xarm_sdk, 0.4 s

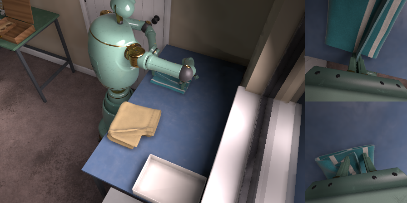R 398 -328 24, -10 -6 -99, -81 -58 12, 40. L 265 -109 37, 0 -1 -100, -77 -64 1, 3. Base. Camera -404 -1280 1338, 31 55 -77, 87 -49 0
right.set_servo_cartesian([398.5, -327.8, 24.3, 173.3, 0.5, -54.5])
right.set_gripper_position(306)
left.set_servo_cartesian([264.9, -108.5, 36.7, 179.6, -0.2, -50.1])
left.set_gripper_position(21)
base.move(0.0, 0.0, 0.0)

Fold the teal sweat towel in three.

right.set_servo_cartesian([398.5, -328.0, 22.7, 173.1, 0.5, -54.5])
right.set_gripper_position(308)
left.set_servo_cartesian([274.6, -100.7, 49.4, 179.6, -0.1, -50.1])
left.set_gripper_position(0)
base.move(0.3, 0.1, 0.0)
